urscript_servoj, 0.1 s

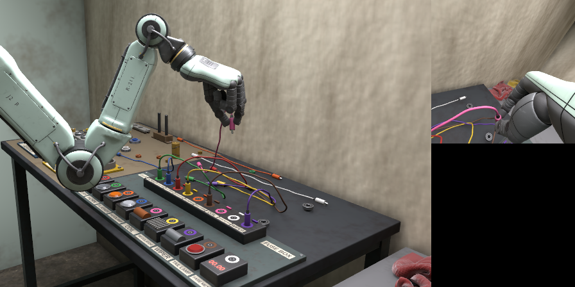R joints 51 30 127 -19 -109 26, 408 -477 248, 22 -18 -96, 4 -98 19, 0, tips 17 43 148, 22 69 150, 8 54 76, -13 51 68. Torso joints 624. Base. Camera -566 -829 476, 89 36 -27, 38 -93 2
servoj([0.8947, 0.5180, 2.2124, -0.3268, -1.8983, 0.4479])
rq_move(255)
set_thumb([0.017, 0.043, 0.148])
set_index([0.022, 0.069, 0.150])
set_middle([0.008, 0.054, 0.076])
set_ring([-0.013, 0.051, 0.068])
set_torso([0.624])
set_base([0.000, 0.000, 0.0000])

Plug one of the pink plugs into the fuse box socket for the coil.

servoj([0.9573, 0.4018, 2.2530, -0.2782, -1.8395, 0.5893])
set_thumb([0.019, 0.052, 0.146])
set_index([0.023, 0.061, 0.147])
set_middle([0.008, 0.054, 0.075])
set_base([0.000, 0.000, 0.0003])
